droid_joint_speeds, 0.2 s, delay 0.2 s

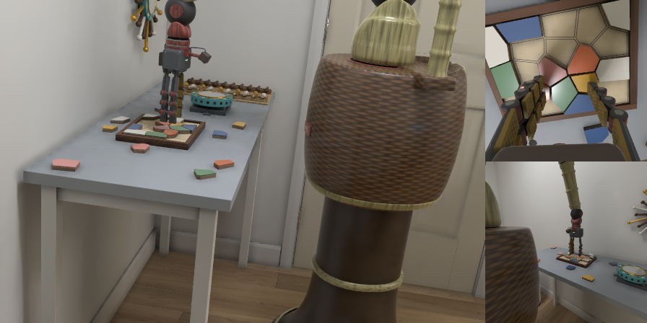R joints 17 32 33 93 0 22 4, 545 -158 62, 0 0 -100, -37 -93 0, 63. Torso joints 309. Base. Camera 601 1467 457, -15 -94 -30, -99 13 10

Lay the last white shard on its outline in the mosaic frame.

[0.10, 0.41, -0.25, -0.57, -0.01, 0.41, -0.60, 0.52, 0.000, 0.000, 0.000, 0.00]
